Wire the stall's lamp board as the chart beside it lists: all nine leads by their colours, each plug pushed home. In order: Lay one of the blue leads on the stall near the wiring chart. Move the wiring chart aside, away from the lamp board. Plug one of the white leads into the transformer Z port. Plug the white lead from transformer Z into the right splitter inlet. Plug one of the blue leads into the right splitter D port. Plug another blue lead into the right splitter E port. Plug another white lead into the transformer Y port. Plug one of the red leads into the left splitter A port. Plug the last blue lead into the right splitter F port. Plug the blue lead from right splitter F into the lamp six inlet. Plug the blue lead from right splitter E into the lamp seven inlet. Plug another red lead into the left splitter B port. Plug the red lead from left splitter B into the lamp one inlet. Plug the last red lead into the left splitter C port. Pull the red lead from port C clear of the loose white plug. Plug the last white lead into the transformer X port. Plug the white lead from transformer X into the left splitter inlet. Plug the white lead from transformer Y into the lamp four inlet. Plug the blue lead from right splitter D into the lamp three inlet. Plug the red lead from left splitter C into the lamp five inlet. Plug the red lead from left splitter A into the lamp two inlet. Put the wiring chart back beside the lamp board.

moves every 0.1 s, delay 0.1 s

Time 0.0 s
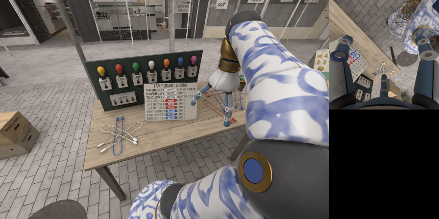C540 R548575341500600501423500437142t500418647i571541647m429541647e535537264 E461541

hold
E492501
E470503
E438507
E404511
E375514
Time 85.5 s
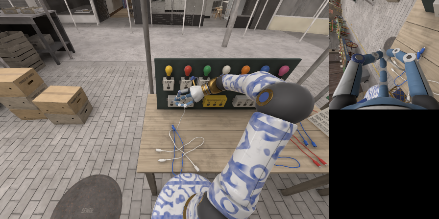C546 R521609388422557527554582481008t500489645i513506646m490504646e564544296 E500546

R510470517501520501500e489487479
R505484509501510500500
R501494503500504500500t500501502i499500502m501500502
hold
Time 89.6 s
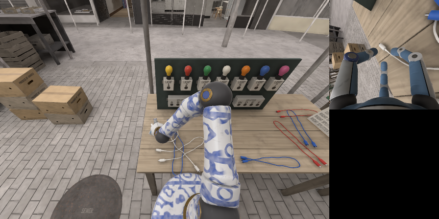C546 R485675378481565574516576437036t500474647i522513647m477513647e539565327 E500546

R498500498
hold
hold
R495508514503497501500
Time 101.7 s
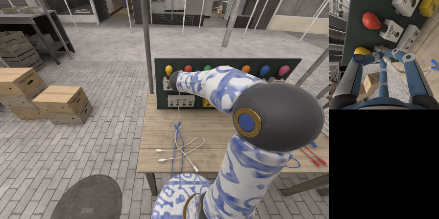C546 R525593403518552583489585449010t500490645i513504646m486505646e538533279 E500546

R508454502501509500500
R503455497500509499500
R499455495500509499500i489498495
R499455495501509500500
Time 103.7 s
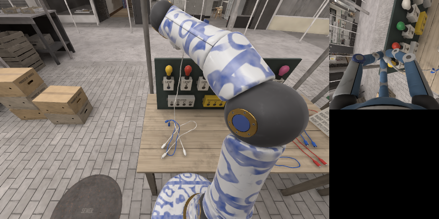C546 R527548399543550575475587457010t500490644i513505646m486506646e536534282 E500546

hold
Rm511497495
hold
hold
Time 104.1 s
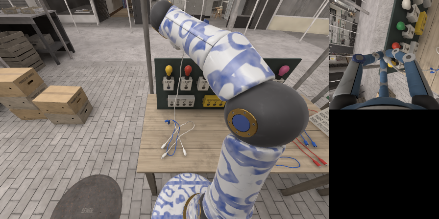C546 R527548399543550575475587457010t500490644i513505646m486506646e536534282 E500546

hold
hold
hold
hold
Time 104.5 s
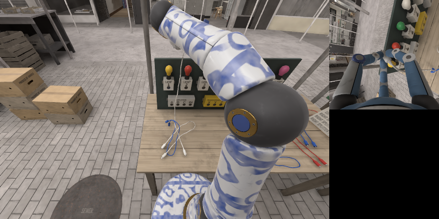C546 R527548399543550575475587457010t500490644i513505646m486506646e536534282 E500546

Rt500501500i488498495
hold
hold
hold
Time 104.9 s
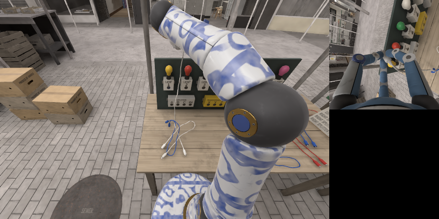C546 R527548399543550575475587457010t500490645i513505646m486506646e536534282 E500546

hold
hold
hold
hold
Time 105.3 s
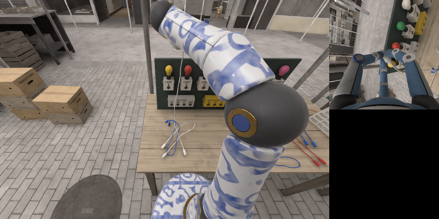C546 R527548399543550575475587457010t500490645i513505646m486506646e536534282 E500546

hold
hold
hold
hold
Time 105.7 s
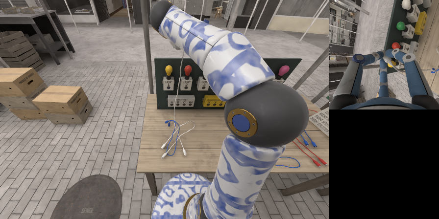C546 R527548399543550575475587457010t500490645i513505646m486506646e536534282 E500546

hold
hold
hold
hold
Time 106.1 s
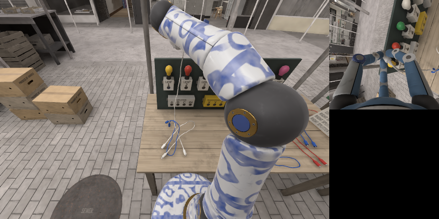C546 R527548399543550575475587457010t500490645i513505646m486506646e536534282 E500546

hold
hold
hold
hold
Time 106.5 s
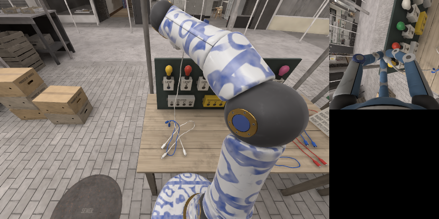C546 R527548399543550575475587457010t500490645i513505646m486506646e536534282 E500546

Rm511498495
hold
hold
hold
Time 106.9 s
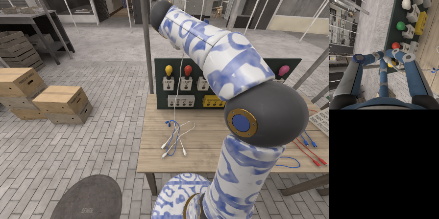C546 R527548399543550575475587457010t500490645i513505646m486506646e536534282 E500546

hold
hold
hold
hold
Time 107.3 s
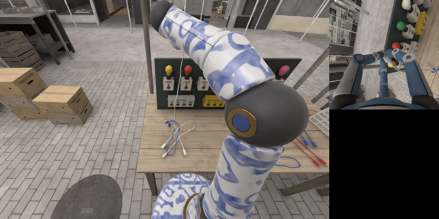C546 R527548399543550575475587457010t500490645i513505646m486506646e536534282 E500546

hold
hold
hold
hold
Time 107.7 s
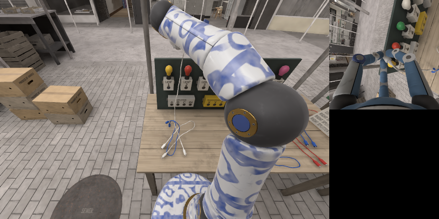C546 R527548399543550575475587457010t500490645i513505646m486506646e536534282 E500546

hold
hold
hold
hold
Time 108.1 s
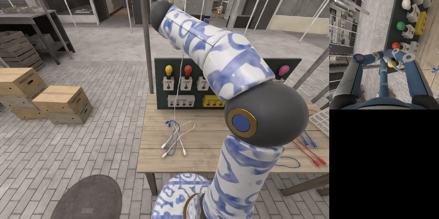C546 R527548399543550575475587457010t500490645i513505646m486506646e536534282 E500546

hold
hold
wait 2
R498486495502500499500
R497473490503500498500
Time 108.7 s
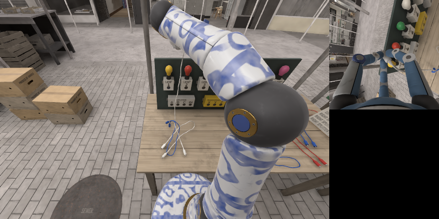C546 R527546399543549576475587457010t500490645i513505646m487506646e536534281 E500546

R496467487504500498500
R496467488504500498500
R495467489504500497500
R495467488504500497500
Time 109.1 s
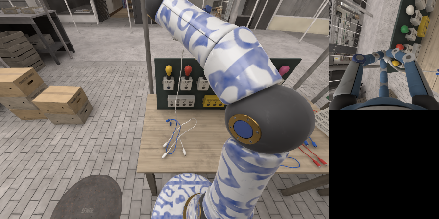C546 R525534394544544578478590462010t500490645i513505646m487506646e535533279 E500546

R496468488504500498500
R496468488504500498500
R498467489504500498500
R499467488504500497500
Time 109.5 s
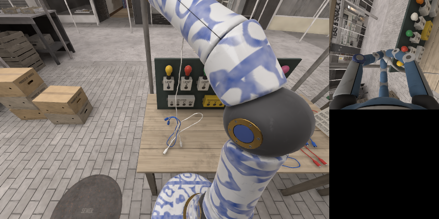C546 R523521389545539580481592467010t500490645i513505646m487506646e534533278 E500546

R500467488504500497500
R501467488504501498500
R501468489504501498500
R500468489504500497500
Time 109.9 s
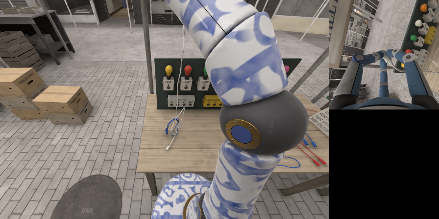C546 R523507384547533582483594472010t500490645i513505646m487506646e532534280 E500546

R500467488505500497500m510497496
R500469489505500498500
R500481494i487498494
Rm511497495
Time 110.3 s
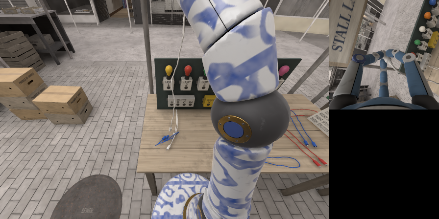C546 R523493379547527584486596477010t500490645i513505646m486506646e530535283 E500546

hold
hold
Ri488498495
R500499500500500499500
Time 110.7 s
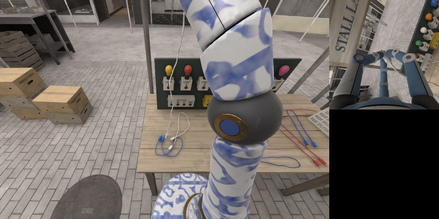C546 R523493379548526584487597478010t500490645i513506646m486506646e529535283 E500546

hold
R500500500i488498494
hold
hold
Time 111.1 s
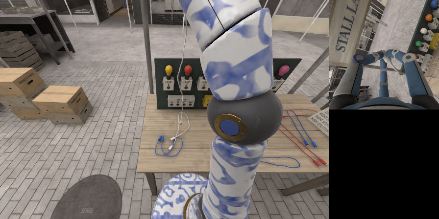C546 R523493379548526584488597478010t500490645i513506646m486506646e529535283 E500546

Rm511498495
hold
hold
hold
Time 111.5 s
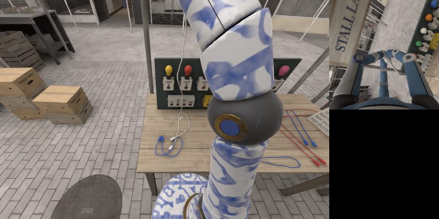C546 R523493379548526584487597478010t500490645i513506646m486506646e529535283 E500546

hold
hold
hold
Rm512498495
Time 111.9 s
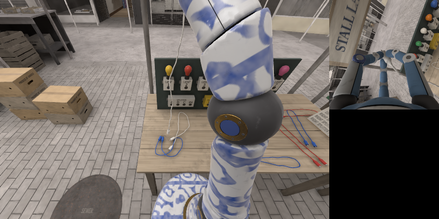C546 R523493379548526584487597478010t500490645i513506646m486506646e529535283 E500546

hold
hold
Rt500500499i489497495
hold
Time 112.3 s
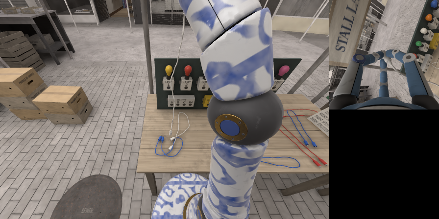C546 R523493379548526584487597478010t500490645i513506646m486506646e529535283 E500546

hold
Rt500500501
Ri488498495
hold
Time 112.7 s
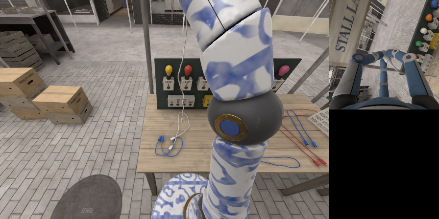C546 R523493379548526584487597478010t500489645i513505646m486506646e529535283 E500546

Rt500501500
hold
hold
hold
